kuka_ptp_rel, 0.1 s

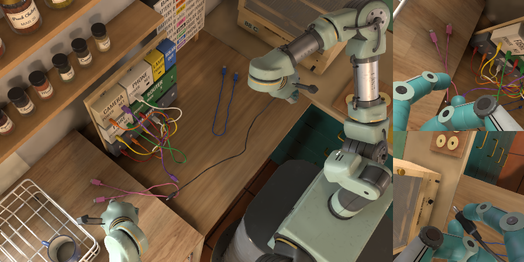R joints 146 26 -117 118 -107 149 116, 311 -245 385, -17 -61 -77, 20 74 -64, 18, tips 0 28 101, 15 6 146, -7 0 143. L joints 118 78 -96 121 -111 80 -1, 485 337 298, 58 -26 -77, 70 -32 64, 28, tips 0 -29 102, 16 -9 146, -16 -10 147. Torso joints 389. Base. Camera 148 435 1333, 27 -36 -89, -77 -64 2

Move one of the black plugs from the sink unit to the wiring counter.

R: PTP_REL {A1 -0.24, A2 2.40, A3 -2.58, A4 0.95, A5 -2.21, A6 -1.43, A7 -0.66}
R: GRIP(3.5)
